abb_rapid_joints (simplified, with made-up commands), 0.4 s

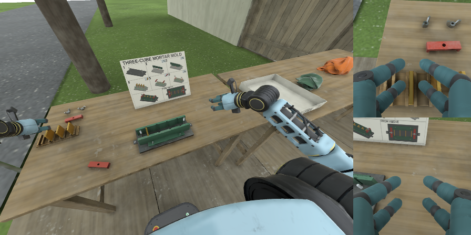R joints -30 58 36 133 58 -61 105, 471 -371 177, 76 11 -64, 14 -99 0, 30, tips 19 -23 131, 19 23 132, -19 23 131, -19 -23 131. L joints 50 43 -29 55 52 -52 87, 701 472 91, 69 4 -72, 5 -100 0, 19, tips 19 18 131, 19 -17 131, -19 -17 131, -19 18 131. Torso joints 702. Base. Camera 125 -28 561, 62 -24 -75, -36 -93 0
T_ROB_R: MoveAbsJ [-30.3,57.9,36.4,133.2,58.4,-60.7,104.9], v10, fine, tool0;
T_ROB_R: g_MoveTo 29.8;
T_ROB_R: Set_thumb [18.6,-22.8,131.0];
T_ROB_R: Set_index [18.6,23.2,131.6];
T_ROB_R: Set_middle [-18.6,23.3,131.3];
T_ROB_R: Set_ring [-18.6,-23.2,130.8];
T_ROB_L: MoveAbsJ [50.3,43.0,-29.4,55.2,51.6,-52.2,87.0], v10, fine, tool0;
T_ROB_L: g_MoveTo 18.7;
T_ROB_L: Set_thumb [18.6,17.6,130.7];
T_ROB_L: Set_index [18.6,-17.4,130.8];
T_ROB_L: Set_middle [-18.6,-17.3,130.8];
T_ROB_L: Set_ring [-18.6,17.6,131.2];
Set_torso [701.9];
Set_base [0.0,0.0,0.0];

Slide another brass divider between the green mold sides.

T_ROB_R: g_MoveTo 29.9;
T_ROB_R: Set_index [18.6,24.1,131.5];
T_ROB_R: Set_middle [-18.6,24.3,131.2];
T_ROB_R: Set_ring [-18.6,-24.2,130.8];
T_ROB_L: MoveAbsJ [49.1,41.7,-29.3,52.7,51.6,-49.4,85.6], v60, fine, tool0;
T_ROB_L: g_MoveTo 19.0;
T_ROB_L: Set_thumb [18.6,16.8,130.3];
T_ROB_L: Set_index [18.6,-17.2,130.6];
T_ROB_L: Set_middle [-18.6,-17.3,130.7];
T_ROB_L: Set_ring [-18.6,18.3,131.5];
